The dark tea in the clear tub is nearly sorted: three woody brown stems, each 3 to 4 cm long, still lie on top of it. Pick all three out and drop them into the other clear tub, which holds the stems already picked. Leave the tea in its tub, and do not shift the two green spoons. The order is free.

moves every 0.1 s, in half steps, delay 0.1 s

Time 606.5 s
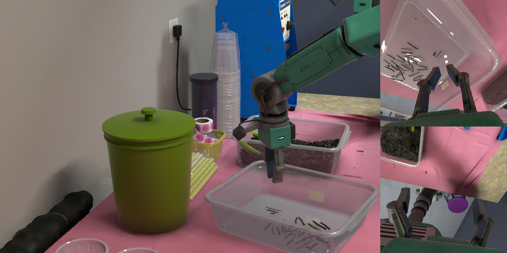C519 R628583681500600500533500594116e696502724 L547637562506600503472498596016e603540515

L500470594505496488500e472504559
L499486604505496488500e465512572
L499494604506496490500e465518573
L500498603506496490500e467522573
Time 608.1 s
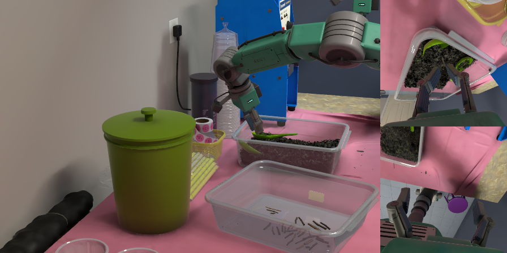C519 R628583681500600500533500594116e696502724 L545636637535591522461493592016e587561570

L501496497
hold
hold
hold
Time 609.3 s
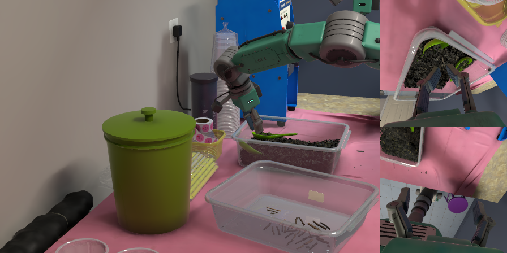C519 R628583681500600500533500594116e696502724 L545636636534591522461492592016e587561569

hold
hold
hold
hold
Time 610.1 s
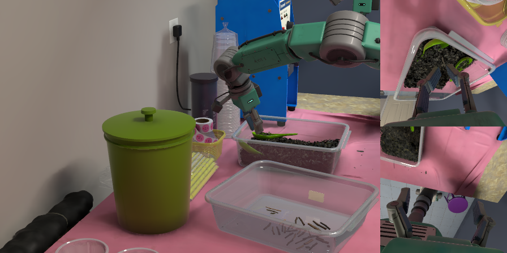C519 R628583681500600500533500594116e696502724 L545636636534591522461492592016e587561569

hold
hold
hold
L509516504497500499500
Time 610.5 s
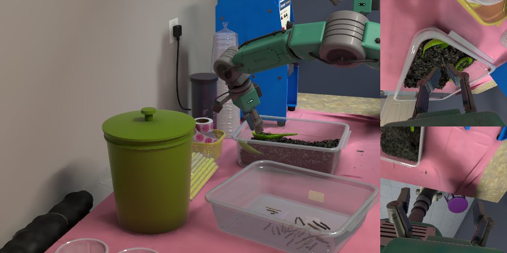C519 R628583681500600500533500594116e696502724 L545636636534591522461492592016e587561569

L514536511494500501500
L516540510492500502500
L514532506492500502500
L511522504492498502500
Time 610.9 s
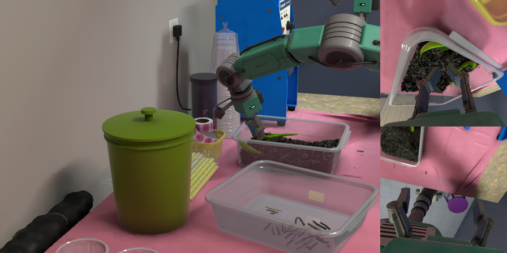C519 R628583681500600500533500594116e696502724 L547642638534592519461496592016e587564573

L507512501492498502500
L504504500495500503500
hold
hold
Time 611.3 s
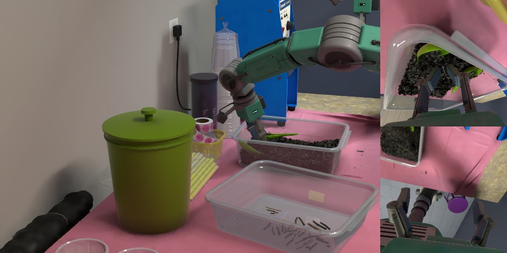C519 R628583681500600500533500594116e696502724 L548646639533593514460500592016e588565576

hold
hold
hold
hold
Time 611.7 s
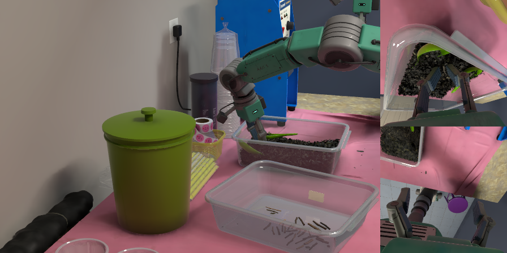C519 R628583681500600500533500594116e696502724 L548646639533594514460500592016e588564576

hold
hold
hold
hold
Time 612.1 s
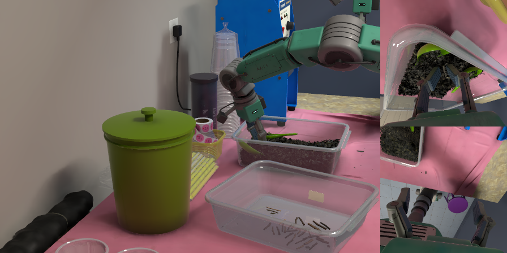C519 R628583681500600500533500594116e696502724 L548646639533594514460500592016e588564576

hold
hold
hold
hold
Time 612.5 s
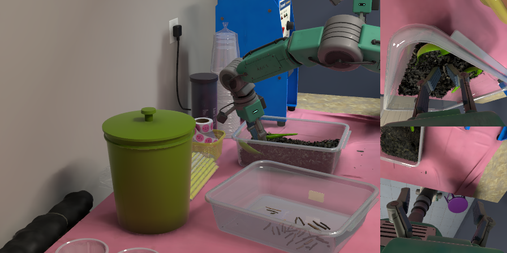C519 R628583681500600500533500594116e696502724 L548646639533594514460500592016e588564576

hold
hold
hold
hold
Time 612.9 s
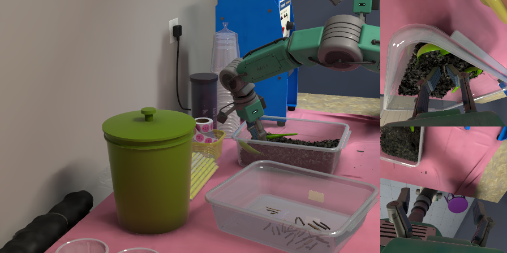C519 R628583681500600500533500594116e696502724 L548646639533594514460500592016e588564576

hold
L504498498500500500484
hold
hold
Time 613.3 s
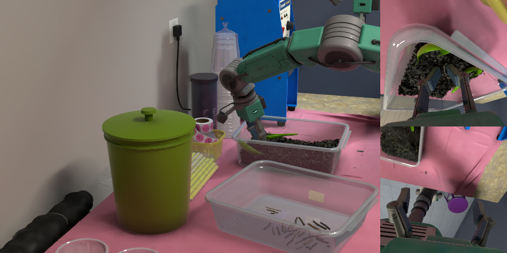C519 R628583681500600500533500594116e696502724 L548646639533593514460500592016e588564576

L502496499
hold
hold
L501490497
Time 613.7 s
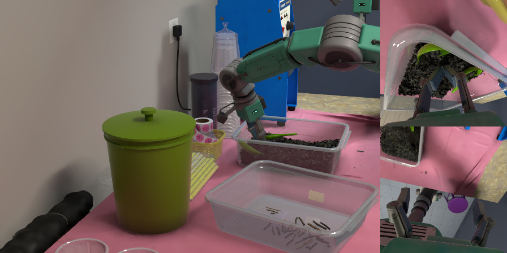C519 R628583681500600500533500594116e696502724 L548646639533593514460500592003e588564576

L496468496
L488442490
L489418483e503474487
L494414470
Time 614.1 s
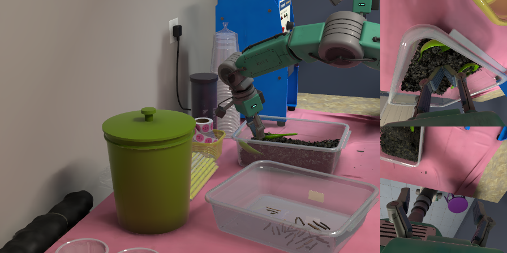C519 R628583681500600500533500594116e696502724 L547640638532594514460500592003e588561575

L499438445
L503466436
L504486460
L503494487
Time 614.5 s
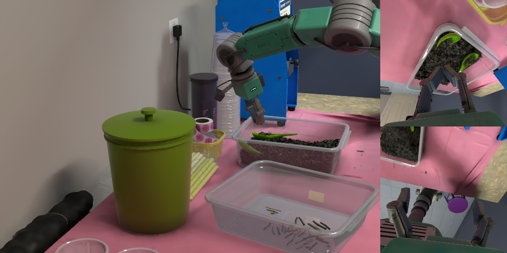C519 R628583681500600500533500594116e696502724 L546627628532594514460500592003e589552565

hold
hold
hold
hold
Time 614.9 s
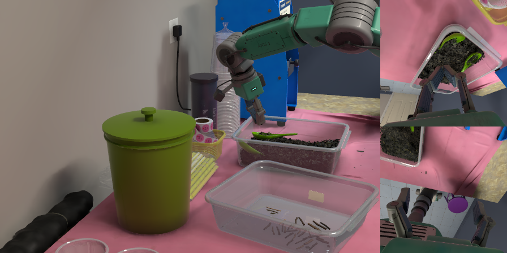C519 R628583681500600500533500594116e696502724 L546627626533593514460500592003e589552564

hold
hold
hold
hold
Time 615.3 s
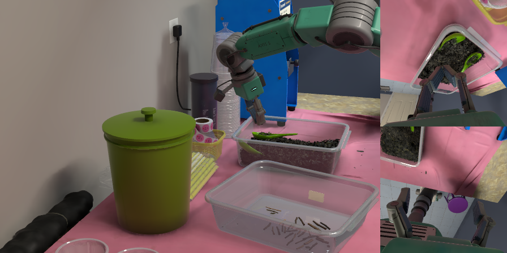C519 R628583681500600500533500594116e696502724 L546627626533593514460500592003e589552564

hold
hold
hold
hold
